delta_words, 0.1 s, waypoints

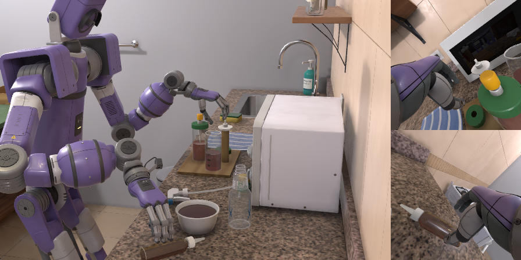R -91 580 1063, 14 96 -26, 46 -29 -84, 66, tips 15 6 125, 21 87 126, 4 88 125, -12 88 122. L 77 493 1787, 36 93 -8, -91 37 20, 38, tips 15 -20 124, 21 -73 125, 4 -73 125, -12 -74 122. Base. Camera 646, 0 29 96, 100 1 0

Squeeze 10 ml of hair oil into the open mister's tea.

R right 0 tipaway 0t500500500i500500500r500500500 L right 0 ccw 1 tipright 1 open 1t500500500i500500500m500499500r500500500 B500500500
